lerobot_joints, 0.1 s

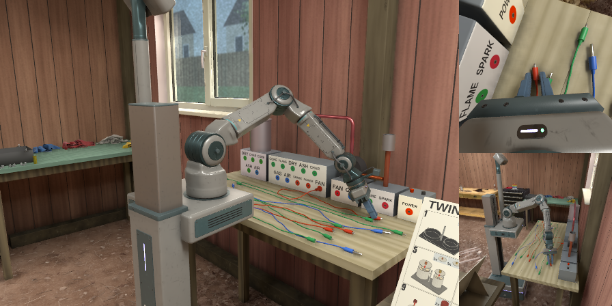R joints 6 62 -41 96 60 14 -6, 540 -408 21, 15 -48 -86, -95 -31 0, 18. Torso joints 569. Base. Camera -765 -890 522, 71 67 -19, 68 -73 -2
{"j1.pos": 5.6, "j2.pos": 62.5, "j3.pos": -41.0, "j4.pos": 96.1, "j5.pos": 60.3, "j6.pos": 14.1, "j7.pos": -5.9, "grip.pos": 16, "t1.pos": 568.7, "forward.pos": 0.0, "left.pos": 0.0, "turn_left.pos": 0.0}

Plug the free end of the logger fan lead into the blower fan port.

{"j1.pos": 5.9, "j2.pos": 62.7, "j3.pos": -40.4, "j4.pos": 95.9, "j5.pos": 60.4, "j6.pos": 13.6, "j7.pos": -6.1, "grip.pos": 16, "t1.pos": 568.7, "forward.pos": 0.0, "left.pos": 0.0, "turn_left.pos": 0.0}
